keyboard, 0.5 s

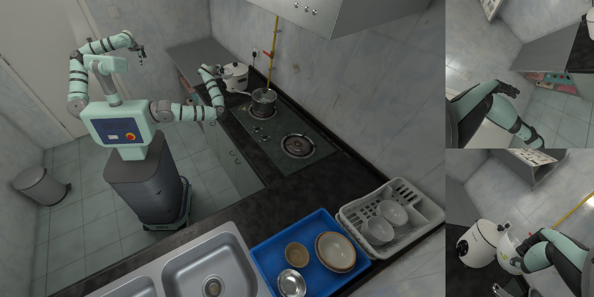R -53 777 1327, 28 88 38, 52 -47 71, 0, tips 13 34 104, 17 45 105, 3 43 105. L -572 658 1350, 0 100 0, 1 0 -100, 81, tips 13 10 103, 18 -89 104, 3 -90 105. Base. Camera 1061, -4 77 64, 100 5 0

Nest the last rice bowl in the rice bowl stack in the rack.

R> d28 r16 s34 e2
